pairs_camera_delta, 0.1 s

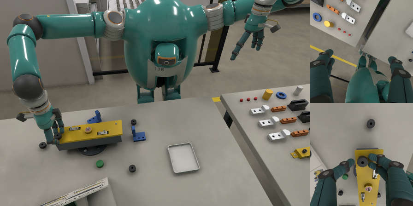R -356 121 716, -1 71 71, -20 -70 69, 32, tips 0 -25 145, 12 24 146, -12 24 146. L 362 -208 782, -2 72 70, -81 40 -43, 126, tips 0 75 145, 12 -74 147, -12 -74 147. Base. Camera 1548, 2 -71 -70

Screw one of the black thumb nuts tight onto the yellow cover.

R: position x=+1 y=-1 z=+0 rotation rx=-0.1 ry=-19.7 rz=-19.4 grip=+1 thumb thumb_x=+0 thumb_y=+0 thumb_z=+0 index index_x=+0 index_y=-1 index_z=+0 middle middle_x=+0 middle_y=+0 middle_z=+0 | L: position x=+0 y=+0 z=+0 | base forward=+0 left=+0 turn_left=+0.0
